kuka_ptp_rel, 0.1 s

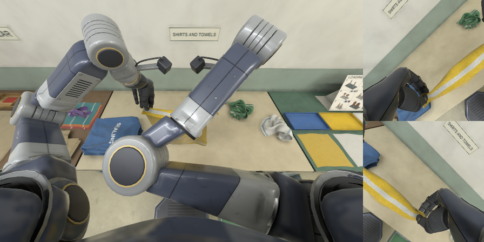R joints -69 93 61 111 -88 -101 -46, 403 -116 1310, -26 -3 -96, 96 8 -26, 4, tips 20 40 123, 21 58 126, 4 58 125, -12 52 122, -27 55 110. L joints 34 87 -56 111 77 -115 63, 403 121 1309, -26 3 -97, -96 8 26, 0, tips 11 -42 123, 21 -55 124, 4 -57 126, -13 -51 122, -28 -53 109. Torso joints 787. Base. Head 0 54. Camera 105 2 1638, 58 0 -81, 0 -100 0

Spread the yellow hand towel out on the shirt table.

R: PTP_REL {A1 -0.07, A2 -0.01, A3 -0.06, A4 0.05, A5 -0.04, A6 -0.02, A7 0.02}
R: GRIP(0.3)
L: PTP_REL {A1 0.04, A2 -0.01, A3 0.05, A4 0.08, A5 0.04, A6 -0.03, A7 0.03}
